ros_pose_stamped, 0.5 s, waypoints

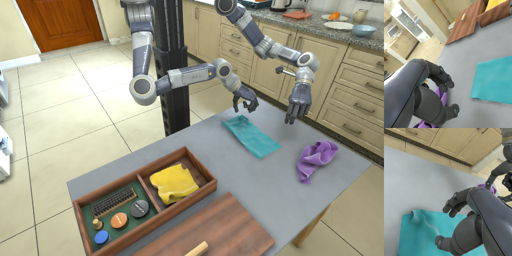R 406 80 92, 0 0 -100, 49 87 0, 43, tips 15 18 124, 24 76 125, 6 75 125, -10 40 66, -21 39 60. L 579 164 113, 14 -22 -96, -54 80 -26, 29, tips 15 -25 124, 23 -69 125, 6 -69 125, -10 -41 66, -21 -39 59. Base. Camera 954 -519 654, -65 39 -65, 53 85 -3
right_pose: {position: {x: 0.4059, y: 0.0803, z: 0.0924}, orientation: {x: 0.253, y: 0.967, z: 0.001, w: 0.000}}
right_gripper: {position: 0.0425}
right_thumb: {thumb_x: 0.0148, thumb_y: 0.0182, thumb_z: 0.1244}
right_index: {index_x: 0.0238, index_y: 0.0759, index_z: 0.1251}
right_middle: {middle_x: 0.0064, middle_y: 0.0755, middle_z: 0.1251}
right_ring: {ring_x: -0.0097, ring_y: 0.0403, ring_z: 0.0661}
right_little: {little_x: -0.0211, little_y: 0.0392, little_z: 0.0595}
left_pose: {position: {x: 0.5793, y: 0.1642, z: 0.1127}, orientation: {x: -0.288, y: 0.948, z: -0.128, w: 0.037}}
left_gripper: {position: 0.0291}
left_thumb: {thumb_x: 0.0147, thumb_y: -0.0247, thumb_z: 0.1241}
left_index: {index_x: 0.0234, index_y: -0.0686, index_z: 0.1251}
left_middle: {middle_x: 0.0061, middle_y: -0.0689, middle_z: 0.1253}
left_ring: {ring_x: -0.0099, ring_y: -0.0405, ring_z: 0.0658}
left_little: {little_x: -0.0214, little_y: -0.0394, little_z: 0.0592}
base: {forward: 0.0000, left: 0.0000, turn_left: 0.000}

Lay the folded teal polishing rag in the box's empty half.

right_pose: {position: {x: 0.4488, y: 0.0679, z: 0.0740}, orientation: {x: 0.526, y: 0.851, z: 0.007, w: 0.005}}
right_gripper: {position: 0.0435}
right_thumb: {thumb_x: 0.0149, thumb_y: 0.0174, thumb_z: 0.1243}
right_index: {index_x: 0.0238, index_y: 0.0764, index_z: 0.1251}
right_middle: {middle_x: 0.0063, middle_y: 0.0759, middle_z: 0.1251}
right_ring: {ring_x: -0.0098, ring_y: 0.0404, ring_z: 0.0659}
right_little: {little_x: -0.0209, little_y: 0.0391, little_z: 0.0595}
left_pose: {position: {x: 0.5947, y: 0.2141, z: 0.1430}, orientation: {x: -0.531, y: 0.837, z: -0.112, w: 0.068}}
left_thumb: {thumb_x: 0.0152, thumb_y: -0.0244, thumb_z: 0.1242}
left_index: {index_x: 0.0235, index_y: -0.0689, index_z: 0.1253}
left_middle: {middle_x: 0.0059, middle_y: -0.0695, middle_z: 0.1250}
left_little: {little_x: -0.0209, little_y: -0.0395, little_z: 0.0587}
base: {forward: 0.0001, left: 0.0002, turn_left: 0.000}
